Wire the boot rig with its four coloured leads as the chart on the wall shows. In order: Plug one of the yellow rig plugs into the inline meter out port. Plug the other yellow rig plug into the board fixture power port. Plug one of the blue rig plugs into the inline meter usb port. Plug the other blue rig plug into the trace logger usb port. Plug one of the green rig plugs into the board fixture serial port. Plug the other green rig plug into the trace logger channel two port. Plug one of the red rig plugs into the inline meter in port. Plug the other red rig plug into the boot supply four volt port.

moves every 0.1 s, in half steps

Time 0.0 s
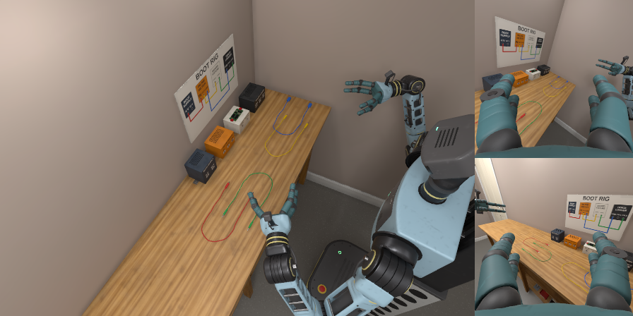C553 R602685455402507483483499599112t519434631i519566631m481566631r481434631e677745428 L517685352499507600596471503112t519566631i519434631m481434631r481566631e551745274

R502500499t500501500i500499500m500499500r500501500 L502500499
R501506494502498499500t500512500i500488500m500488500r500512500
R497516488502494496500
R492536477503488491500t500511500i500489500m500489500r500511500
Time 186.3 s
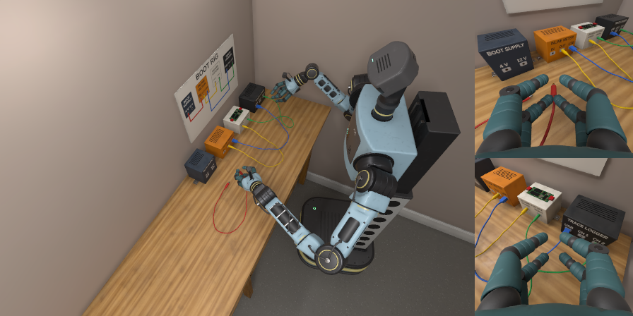C553 R533746532421561494492499600016t519484631i519516631m481516631r481484631e632753502 L489756421454542579586500550015t519515631i519484631m481492631r481507631e563733320

L494504596507454507500
L494508594507454507500
L493512590507454507500
L489518587508454509500
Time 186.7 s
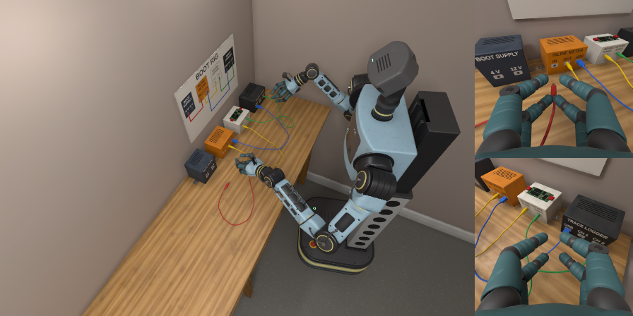C553 R533746532421561494492499600016t519484631i519516631m481516631r481484631e632753502 L487757439434536566571500571015t519515631i519484631m481492631r481507631e571751344

L483524576508456511500
L476528563510462512500
L474528547508470513500e549504618
L477524530506478511500e528496580
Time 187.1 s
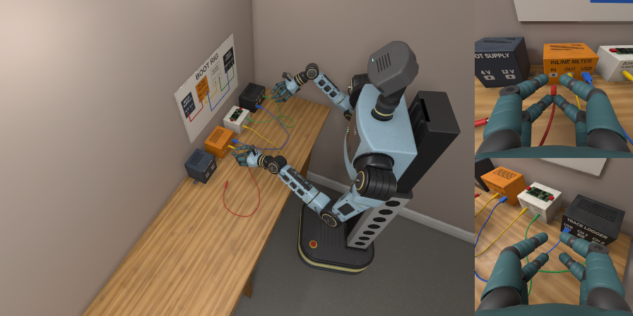C553 R533746532421561494492499600016t519484631i519516631m481516631r481484631e632753502 L482761451418528551553500585015t519515631i519484631m481492631r481507631e582757370

L484518515505486507500
hold
hold
hold
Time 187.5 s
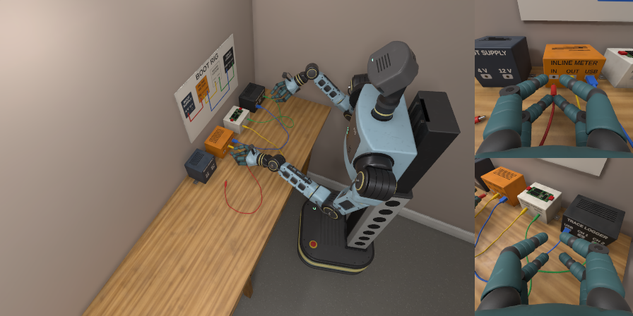C553 R533746532421561494492499600016t519484631i519516631m481516631r481484631e632753502 L480764453415524546548500588015t519515631i519484631m481492631r481507631e584756376

L502500498
hold
hold
Le485500486
Le476498476
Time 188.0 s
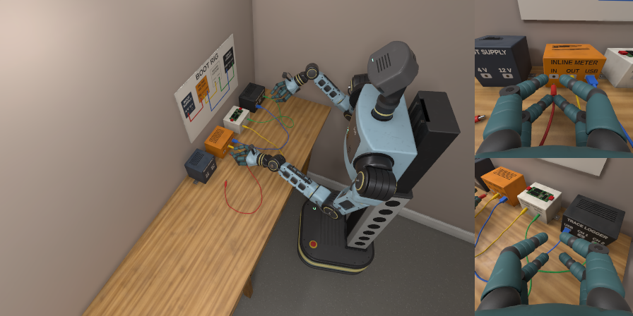C553 R533746532421561494492499600016t519484631i519516631m481516631r481484631e632753502 L480764453415524546548500588015t519515631i519484631m481492631r481507631e583756376

L496500499500500502500
L490502504503502506500
L485502507503502508500
L483504509504502510500
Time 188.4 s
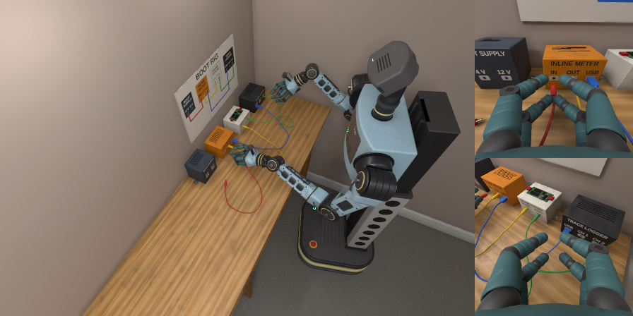C553 R533746532421561494492499600016t519484631i519516631m481516631r481484631e632753502 L478764454414521547548500588015t519515631i519484631m481492631r481507631e581756375

L485504507
L491502506
L492500503
L492498503e489496504
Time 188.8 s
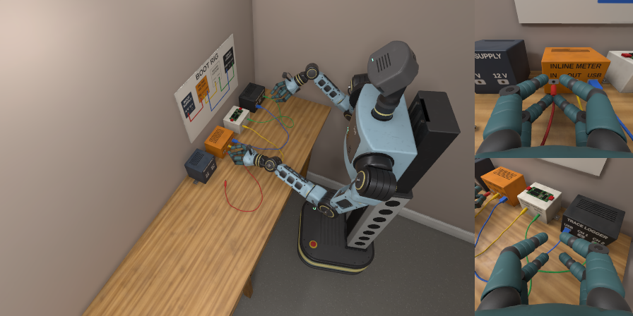C553 R533746532421561494492499600016t519484631i519516631m481516631r481484631e632753502 L476765455414519548548501587015t519515631i519484631m481492631r481507631e580755377

L490498504e484496501
L490498504e482496499
L492500503e486496500
Le490496502
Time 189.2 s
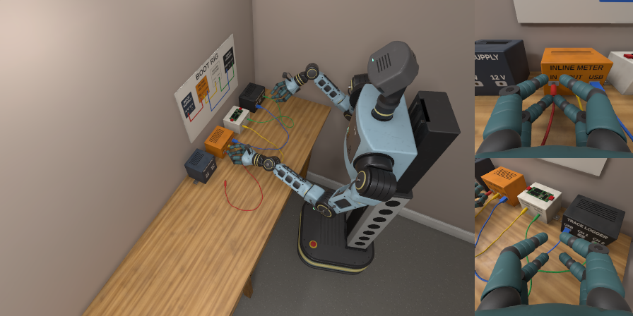C553 R533746532421561494492499600016t519484631i519516631m481516631r481484631e632753502 L474765456414519547548501588015t519515631i519484631m481492631r481506631e577754377

hold
hold
L490498504
L483500507e481492507
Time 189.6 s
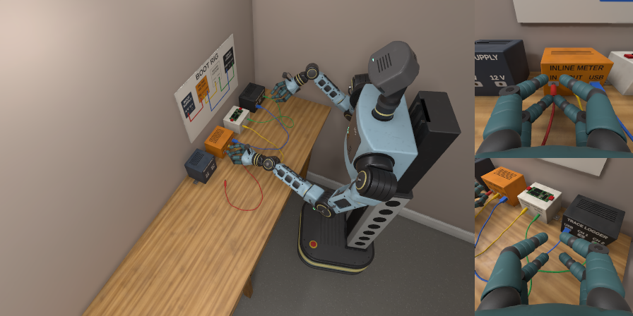C553 R533746532421561494492499600016t519484631i519516631m481516631r481484631e632753502 L474765456414519547548501588015t519515631i519484631m481492631r481506631e577754377

L478500512e475490508
L476498512m500509496e473488509
L475498510e477488510
hold
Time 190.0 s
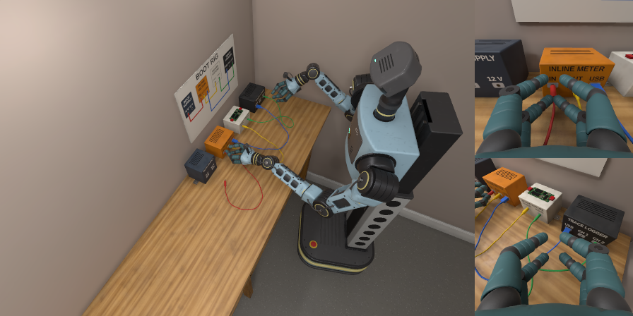C553 R534745531421561494492499600016t519484631i519516631m481516631r481484631e632753502 L473765457414520547548500587015t519515631i519484631m481492630r481506630e574753377

hold
hold
hold
L490500502r500495499
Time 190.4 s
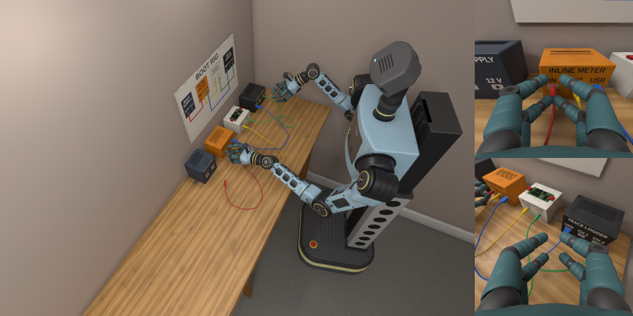C553 R534745531421561494492499600016t519484631i519516631m481516631r481484631e632753502 L472765458414520547549501587015t519515631i519484631m481492630r481506630e573752377

L497500496m500507498
L501500496
L503500495
L503500495
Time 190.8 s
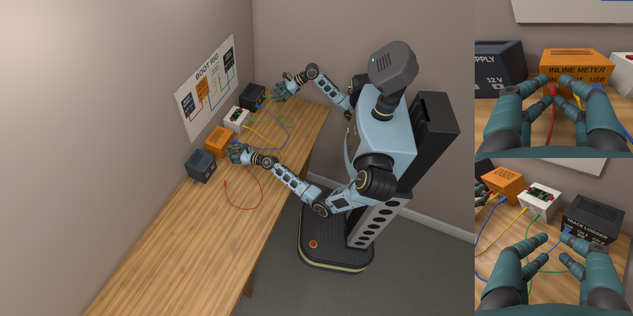C553 R533746532421561494492499600016t519484631i519516631m481516631r481484631e632753502 L473765457414519548549501587015t519515631i519484631m481492631r481506630e574753377

hold
hold
Lt500501500m500492500r500511501
Lm500490500r500512500
Lm500489500r500513500
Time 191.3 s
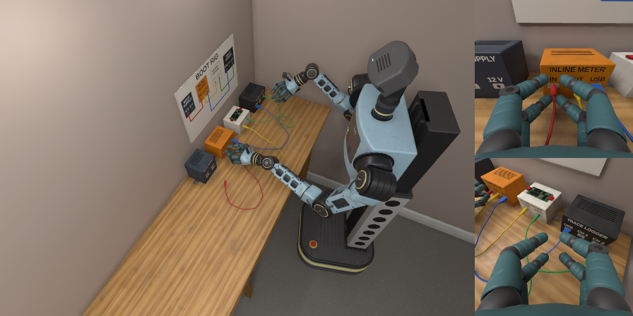C553 R533746532421561494492499600016t519484631i519516631m481516631r481484631e632753502 L473765457414519547548501587015t519516631i519484631m481488631r481513631e574753377

Lm500495500r500506500
Lm500499500r500501500
Lm500502500r500498500
hold
Lm500501500
hold
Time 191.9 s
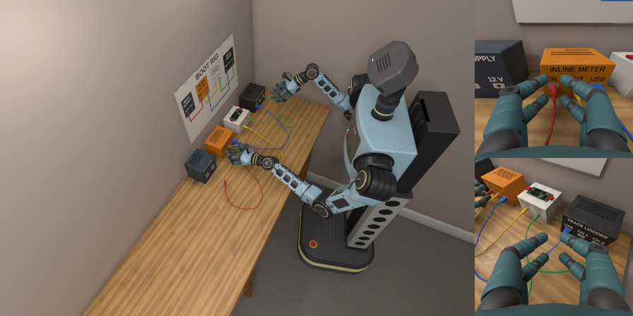C553 R533746532421561494492499600016t519484631i519516631m481516631r481484631e632753502 L473765457414519548548501587016t519516631i519484631m481484631r481517631e575753376

hold
L505492495
L511484492
L520472486499500496500
L527462481497500492500
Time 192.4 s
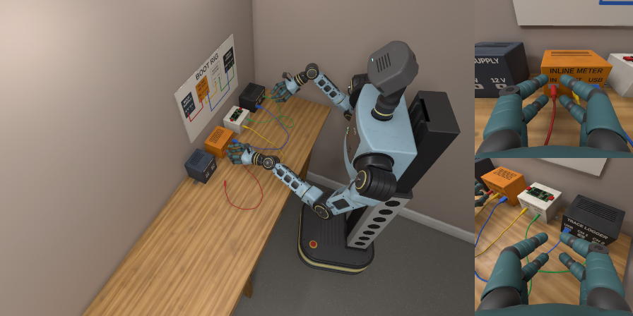C553 R533746532421561494492499600016t519484631i519516631m481516631r481484631e632753502 L474763456414519547548500588016t519516631i519484631m481484631r481516631e575754374

L531456480491500483500
L531454480488500476500
L528458485485500470500e462488480
L526462487482500467500
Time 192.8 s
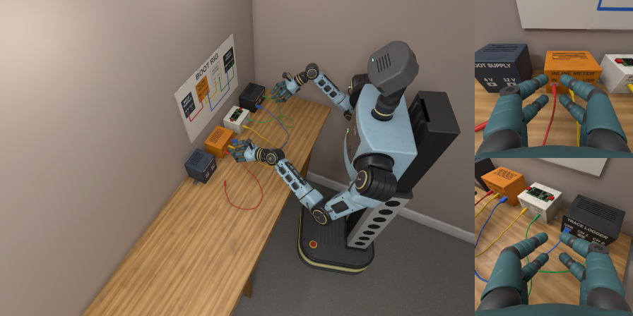C553 R533746532421561494492499600016t519484631i519516631m481516631r481484631e632753502 L480755453417533545548500588016t519516631i519484631m481484631r481516631e571753369

L522464488480500465500
L520464488480502465500
L520466488482502467500
L518470489484500468500
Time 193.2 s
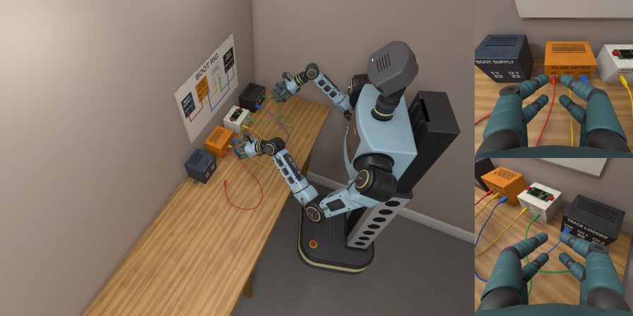C553 R533746532421561494492499600016t519484631i519516631m481516631r481484631e632753502 L484750451427555541549500587016t519516631i519484631m481484631r481516631e565750371

L515476491487500474500
L511482494491500481500
L507490495494500489500
hold
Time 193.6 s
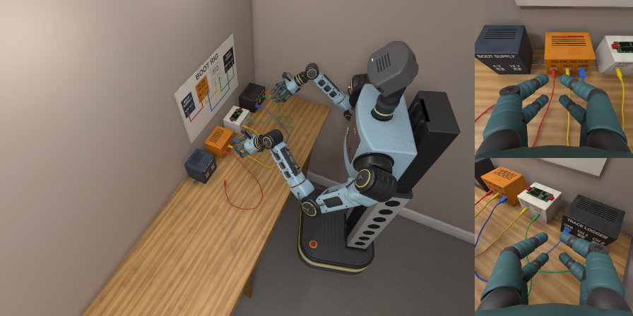C553 R533746532421561494492499600016t519484631i519516631m481516631r481484631e632753502 L486747450435566537549499587016t519516631i519484631m481484631r481516631e561747375

hold
hold
B500500499
B501504490
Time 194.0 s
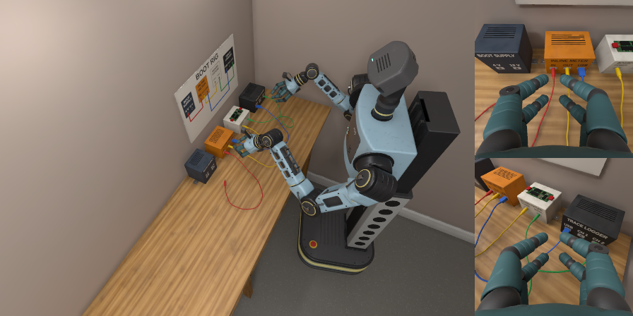C553 R534746532421561495493499600016t519484631i519516631m481516631r481484631e632753502 L486747450435567537549499587016t519516631i519484631m481484631r481516631e561747375

B502510474
B503517457
B505522445
B506525438
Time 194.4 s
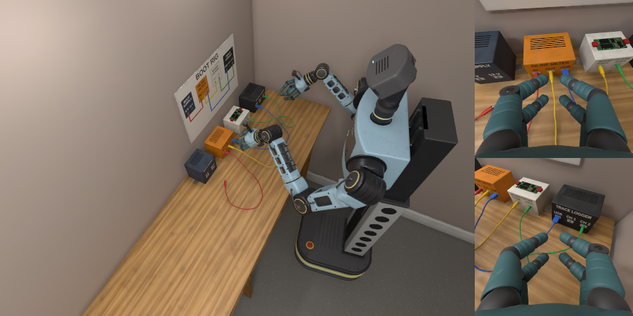C553 R548746536421561506507499600016t519484631i519516631m481516631r481484631e640753494 L489747462441567545561499580016t519516631i519484631m481484631r481516631e554747377

B505524438
B504522444
B504517456
B503511471
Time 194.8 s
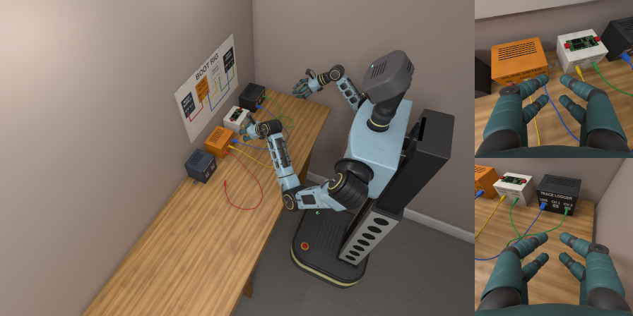C553 R563746538423561518522499598016t519484631i519516631m481516631r481484631e649753482 L494747474449567554572499569016t519516631i519484631m481484631r481516631e544747381

hold
hold
hold
hold
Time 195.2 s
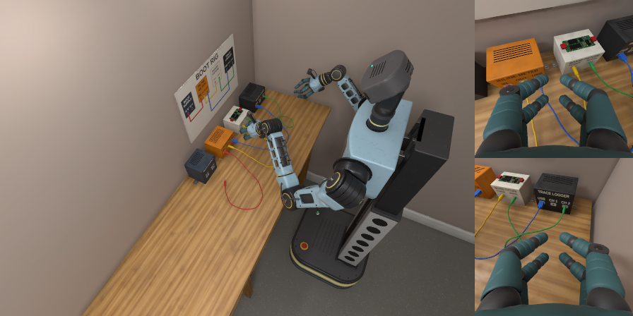C553 R564746539423561518523499597016t519484631i519516631m481516631r481484631e650753480 L494747475449567554573500569016t519516631i519484631m481484631r481516631e543747381

hold
L499500494
L493500483500504500500
L487500466500508500500
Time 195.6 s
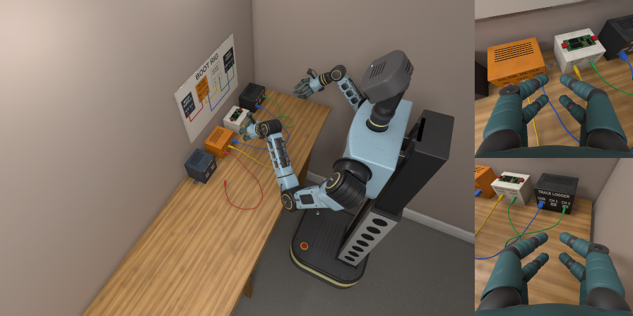C553 R564746539423561518523499597016t519484631i519516631m481516631r481484631e650753480 L494747474450567555574500568016t519516631i519484631m481484631r481516631e543747381

L474500437500514500500
L462502409497520499500
L454502389497526499500
L450502382497528499500e473500397
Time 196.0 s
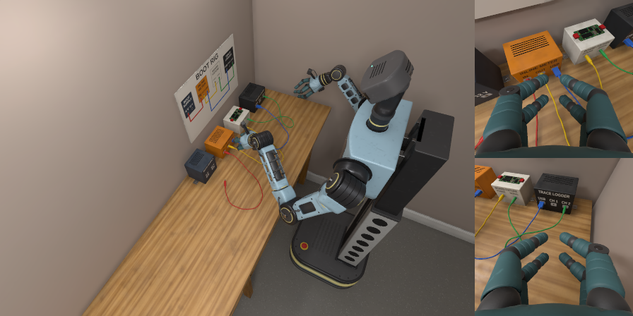C553 R564746539423561518523499597016t519484631i519516631m481516631r481484631e650753480 L487748458458568560582500558016t519516631i519484631m481484631r481516631e540750368

L449502380497530499500
L449504380497530499500
L449504380497530499500
L450506382499528498500
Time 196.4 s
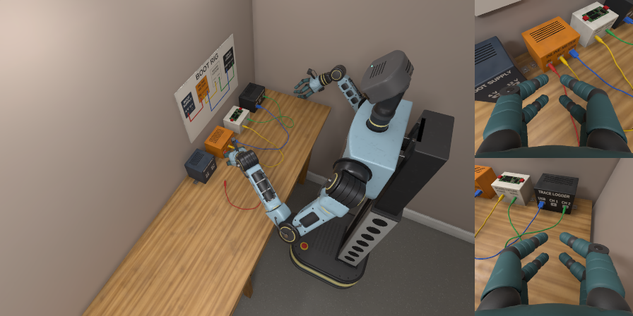C553 R564746539423561518523499597016t519484631i519516631m481516631r481484631e650753480 L478749437470569566591500542016t519516631i519484631m481484631r481516631e537748350

L449506384499528498500
L451510388500530500500
L456516397503532501500
L459524408505532502500
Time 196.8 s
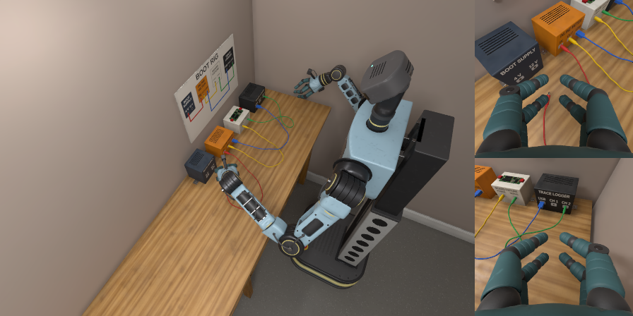C553 R564746539423561518523499597016t519484631i519516631m481516631r481484631e650753480 L470751418483568571597500524016t519516631i519484631m481484631r481516631e535744337

L468534429510532502500
L478542453514532502500
L488542477514526502500
L495534494513518502500
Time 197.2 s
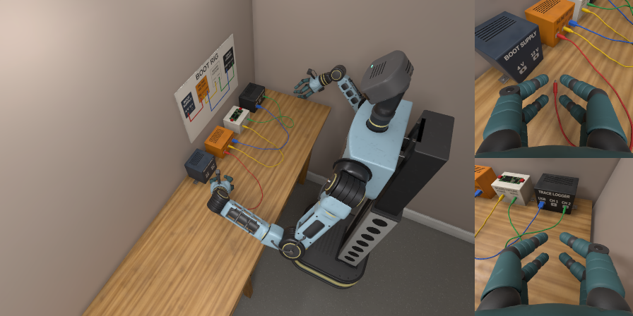C553 R564746539423561519523499597016t519484631i519516631m481516631r481484631e650753480 L466758410496562579600499505016t519516631i519484631m481484631r481516631e535742334

L500520500
L503508501503504501500
hold
hold
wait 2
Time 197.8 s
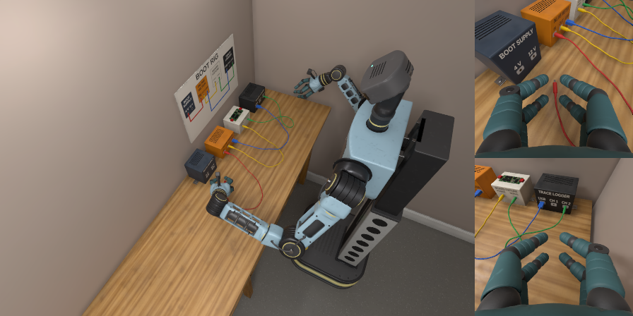C553 R564746539423561519523499597016t519484631i519516631m481516631r481484631e650753480 L466760411498560580600500503016t519516631i519484631m481484631r481516631e535743335

hold
L503498501
hold
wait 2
L502504499505500502500
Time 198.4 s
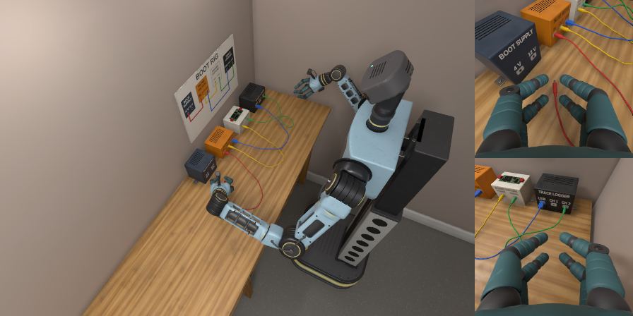C553 R564746539423561519523499597016t519484631i519516631m481516631r481484631e650753480 L466760411498560580600500503016t519516631i519484631m481484631r481516631e535743335

L501510502512498501500
L503518505521498501500
L504524507530496500500
L504530507535496502500
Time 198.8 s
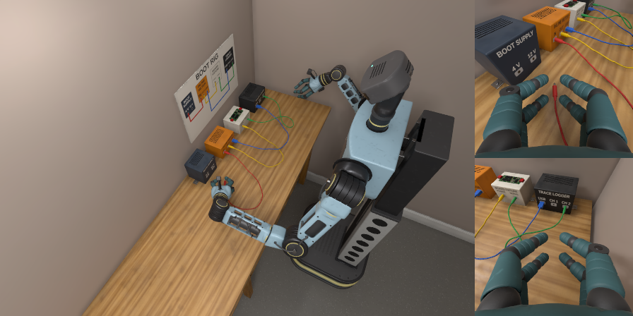C553 R564746539423561519523499597016t519484631i519516631m481516631r481484631e650753480 L466763412497549587600500504016t519516631i519484631m481484631r481516631e538746337

L505534509538494503500
L505536509535496502500
L505536509530496502500
L504532507523498501500
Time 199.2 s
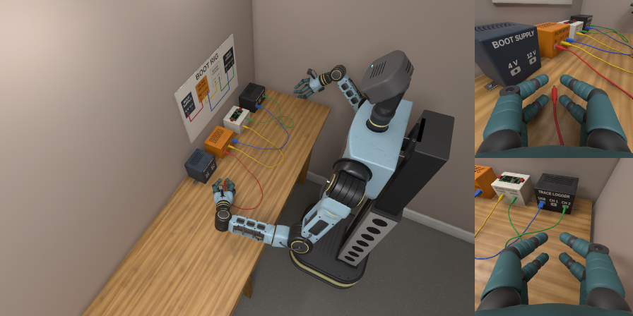C553 R564746539423561519523499597016t519484631i519516631m481516631r481484631e650753480 L467769414494529595600500506016t519516631i519484631m481484631r481516631e543750341

L503528505516498501500
L502520504
L504514503
L503508501
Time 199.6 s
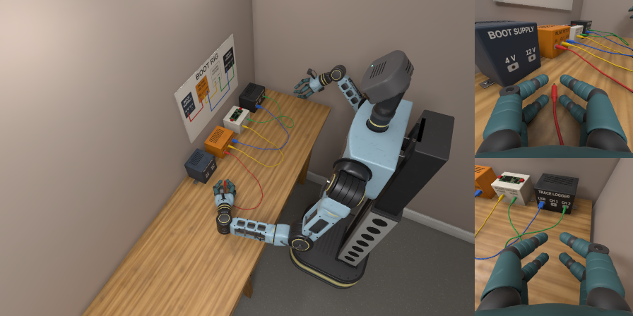C553 R564746539423561519523499597016t519484631i519516631m481516631r481484631e650753480 L467772415493524597600500507016t519516631i519484631m481484631r481516631e544751344

hold
L502506499500500500500
hold
hold
L500502500t500495500i500506500m500505500r500496501
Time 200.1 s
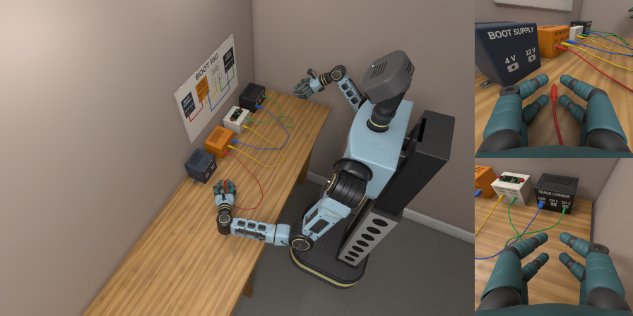C553 R564746539423561519523499597016t519484631i519516631m481516631r481484631e649753480 L467772414493523597600500507016t519516631i519484631m481484631r481516631e545751344

Lr500496500
Lt500495500r500495500
Lt500495500i500506500m500506500r500494500
Lt500495500i500506500m500506500r500494500
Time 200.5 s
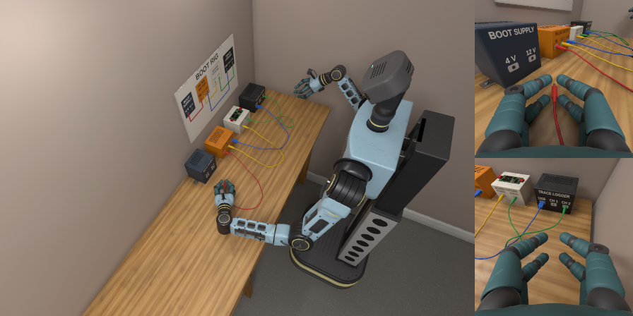C553 R564746539423561519523499597016t519484631i519516631m481516631r481484631e649753480 L467772415493524597600500507004t519511631i519490631m481487631r481514632e544751344

Lt500495500m500506500r500494500
L502502499t500495500m500507499r500493499
Lm500506499r500492499
Lt500496498i500508497m500507497r500492497
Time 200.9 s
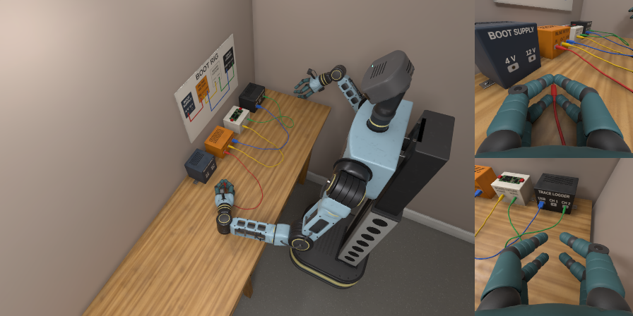C553 R564746539423561519523499597016t519484631i519516631m481516631r481484631e649753480 L467772415493524597600500507000t519506632i519493632m481492632r481510632e544751344

Lt500493497i500513495m500511496r500488495
L502502499m500511495
hold
hold
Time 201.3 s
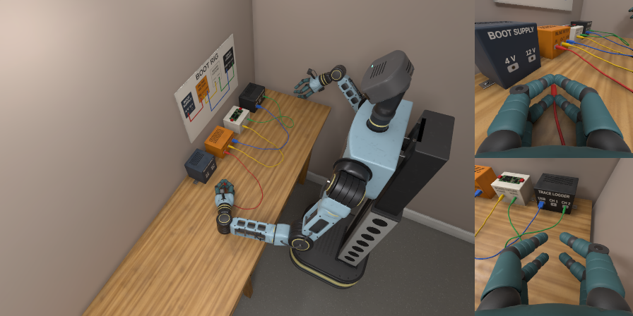C553 R564746539423561519523499597016t519484631i519516631m481516631r481484631e650753480 L467772415493524597600500507000t519506632i519495632m481493631r481508632e544751344

Lt500509500i500495500
Lm500509496
hold
Li500495500
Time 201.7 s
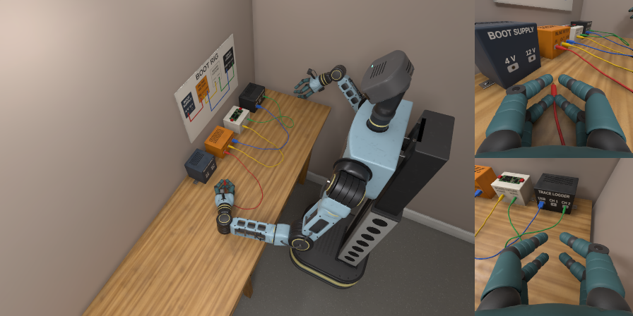C553 R564746539423561519523499597016t519484631i519516631m481516631r481484631e650753480 L467772415493524597600500507008t519514632i519490632m481493631r481508632e544751344

Li500495499
Li500495499
hold
hold
hold
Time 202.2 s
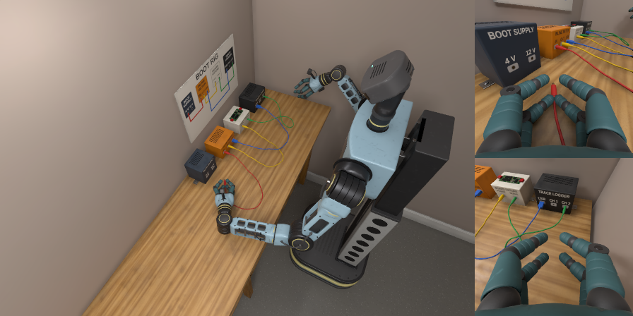C553 R564746539423561519523499597016t519484631i519516631m481516631r481484631e650753480 L467772415493524597600500507013t519515632i519485631m481493631r481508632e545751344

L502490499
L502478499
L504458498497494499500r500491496
L507444496495488498500
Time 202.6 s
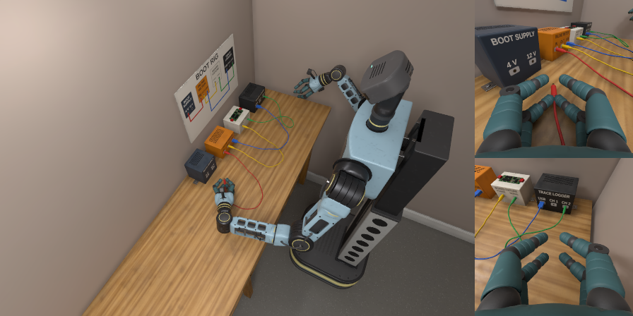C553 R564746539423561519523499597016t519484631i519516631m481516631r481484631e650753480 L467769415492524597600500508014t519515632i519485631m481493631r481508632e545751343

L512440496492478497500
L513444495490470498500
L516456496489462497500
L518466495489458497500
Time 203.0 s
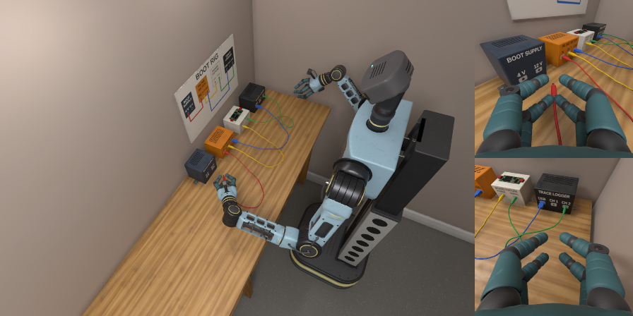C553 R564746539423561519523499597016t519484631i519516631m481516631r481484631e650753480 L468760414477531592597499525014t519515632i519485631m481493631r481508632e553753338

L517474498489456497500
L514480497492456497500
L511488499495456498500
L507494501497454499500
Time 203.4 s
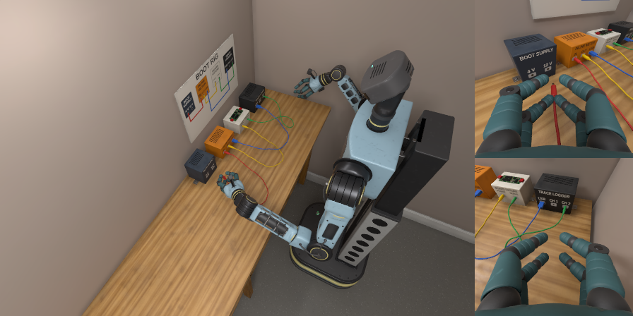C553 R564746539423561519523499597016t519484631i519516631m481516631r481484631e650753480 L470756413454537580586499550014t519515632i519485631m481493631r481508632e562755337

L501500502498454501500
L496506505502454504500
L488516508504454507500
L481522512507456510500
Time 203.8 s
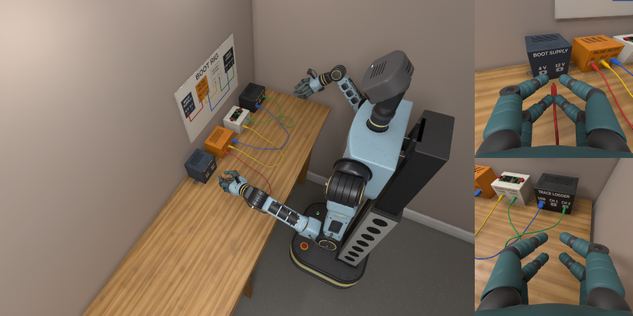C553 R564746539423561519523499597016t519484631i519516631m481516631r481484631e649753480 L469757414432536564569500573014t519515632i519485631m481493631r481508632e573758348

L473528517508460512500
L467532519509464513500
L470528520508474512500
L479522516506482511500
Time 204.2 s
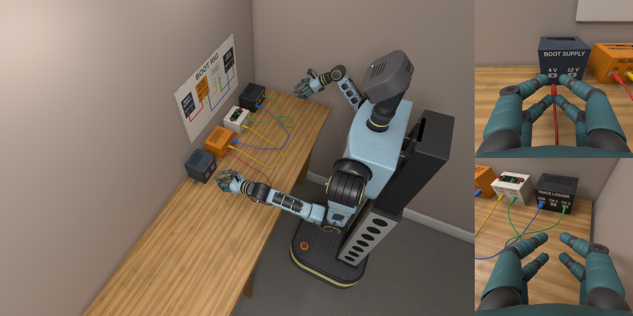C553 R564746539423561519523499597016t519484631i519516631m481516631r481484631e649753480 L463762417417527549551500586014t519515632i519485631m481493631r481508632e579758363

L488512508
L495506503
hold
hold
